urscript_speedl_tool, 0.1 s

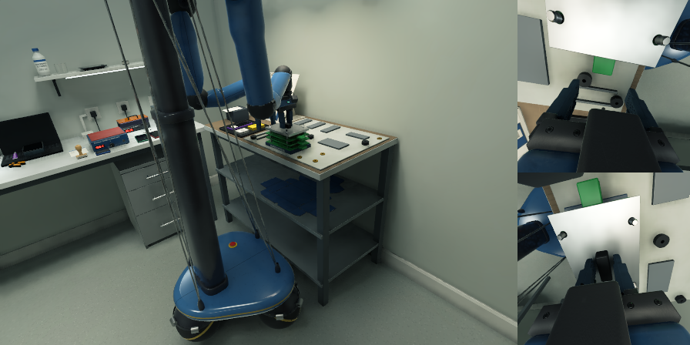R 87 402 1294, 0 100 0, 82 0 58, 33. L -5 432 1409, 0 100 0, -81 0 -58, 80. Base. Camera 1296, -4 44 90, 100 10 0

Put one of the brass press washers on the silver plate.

speedl(in_tool([-0.018, -0.007, -0.118, 0.00, 0.00, 0.00]), a=5) # right
rq_move(166) # right
speedl(in_tool([0.000, 0.000, 0.000, 0.00, 0.00, 0.00]), a=5) # left
rq_move(37) # left
set_base([0.000, 0.000, 0.00])
